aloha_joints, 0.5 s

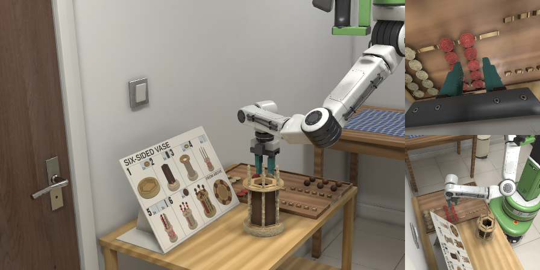R joints -65 50 94 95 -49 -91 -113, 744 37 79, 0 0 -100, -99 14 0, 38. Torso joints 547. Base. Camera 30 1780 774, 47 -84 -28, -88 -48 -3
[-1.137, 0.865, 1.639, 1.662, -0.863, -1.581, -1.978, 0.40, 0.547, 0.000, 0.000, 0.000]

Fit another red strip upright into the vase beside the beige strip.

[-1.125, 0.837, 1.659, 1.615, -0.830, -1.533, -2.005, 0.40, 0.547, 0.000, 0.000, 0.000]
